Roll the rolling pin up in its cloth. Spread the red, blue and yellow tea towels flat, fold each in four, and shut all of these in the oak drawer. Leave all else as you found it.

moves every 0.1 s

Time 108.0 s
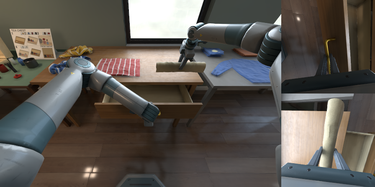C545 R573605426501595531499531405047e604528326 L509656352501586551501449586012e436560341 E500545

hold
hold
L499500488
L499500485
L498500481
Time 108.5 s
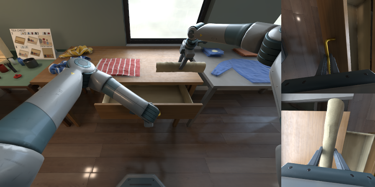C545 R574605426501595531499531405047e604528326 L509656351501586551501449586012e436560341 E500545

L498500479
L498500479
L498500481
L498500485
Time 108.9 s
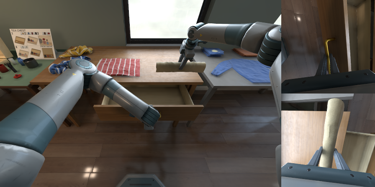C545 R573605426501595531499531405047e604528326 L509656347501586551501449586012e437561341 E500545

hold
hold
L498500491
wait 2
L498500487
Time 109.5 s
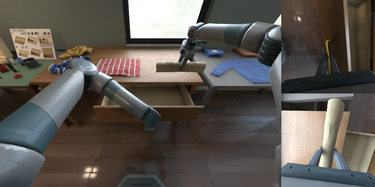C545 R573605426501595531499531405047e604528326 L509656346501586551501449586012e437562341 E500545

L498500483
L498500480
L498500480
L498500483
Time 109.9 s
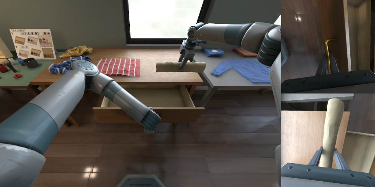C545 R573605426501595531499531405047e604528326 L509656343501586551501449586012e438563341 E500545

hold
hold
hold
L498500488
L498500484e504500500
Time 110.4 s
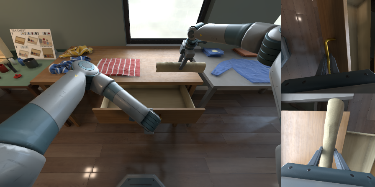C545 R573605427501595531499531405047e604528326 L509656341501586551501449586012e439563341 E500545

L498500480e505501500
L498500480e507502499
L498500483e503501500
hold
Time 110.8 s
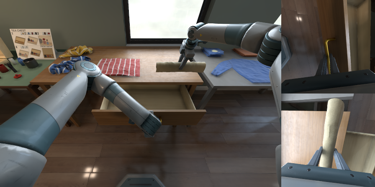C545 R573605427501595531499531405047e604528326 L509656338501586551501449586012e441563341 E500545

hold
hold
L498500488
L498500484
L498500480
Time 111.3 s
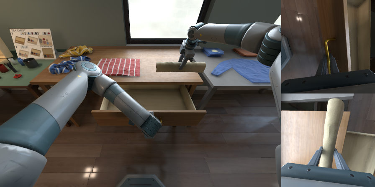C545 R573605426501595531499531405047e604528326 L509656336501586551501449586012e441564340 E500545

L498500480
L498500483
hold
hold
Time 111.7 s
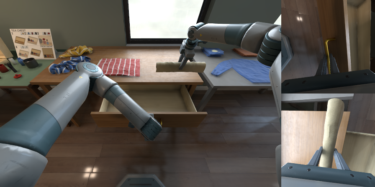C545 R573605427501595531499531405047e604528326 L509656334501586551501449586012e442565340 E500545

hold
L498501487
L498501483
L498501480
L498501480
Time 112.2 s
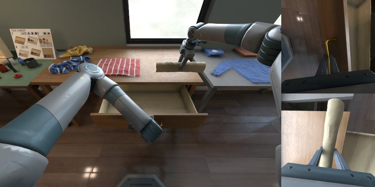C545 R573605427501595531499531405047e604528326 L509656331501586552501448586012e444566340 E500545

L498501483
hold
hold
hold
L498501489
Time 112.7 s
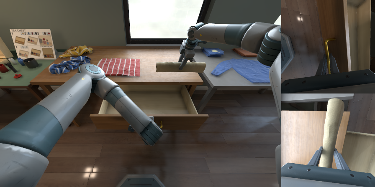C545 R573605427501595531499531405047e604528326 L509656329501586552501448586012e444566340 E500545

L498501486
L498501483
L498501482
hold
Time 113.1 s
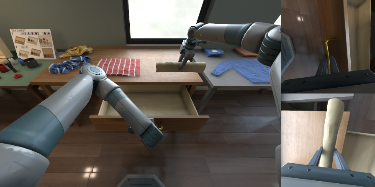C545 R573605427501595531499531405047e604528326 L509656327501586552501448586012e446567340 E500545

L498501488
hold
hold
L498501488
L498501485
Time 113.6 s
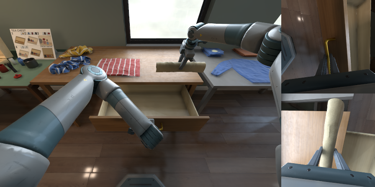C545 R573605427501595531499531405047e604528326 L509656326501586552501448586012e446568340 E500545

L498501483
L498501483
hold
L498501488
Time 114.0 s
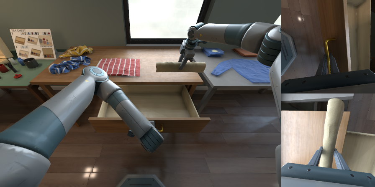C545 R573605427501595531499531405047e604528326 L509656323501586552501448586012e448569339 E500545

hold
hold
hold
L498501492498501501528
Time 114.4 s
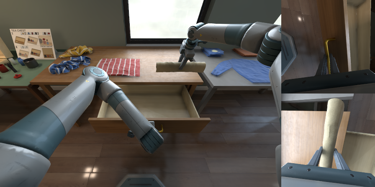C545 R573605427501595531499531405047e604528326 L509656323501586552501448586012e448569339 E500545

hold
hold
hold
hold
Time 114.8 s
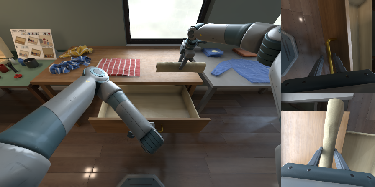C545 R574604427501595531499531405047e604528327 L508656322501587550502450586040e448570340 E500545

hold
hold
hold
hold
R496497493 L499493496e501494501
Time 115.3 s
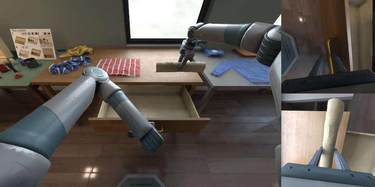C545 R574604427501595531499531405047e604528327 L508656322501587550502450587040e448569340 E500545

R493498486 L499487492e503492501
R489499477501500500500 L500477488e506487501
R485500470 L499471485e505484502
R481501466502500501500 L498465489499500500500e499478503
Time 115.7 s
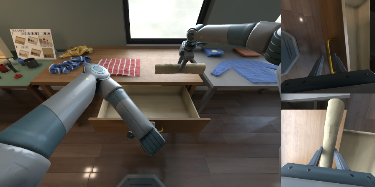C545 R570605421501595532499532405047e608525324 L509650318501587550502450587040e450566340 E500545

R478503464 L494464493497500500500e490473504
R476506465502500500500 L489465499496499500500
R474509465 L483466501495499500500
R474512467501500500500 L478468503494500500500
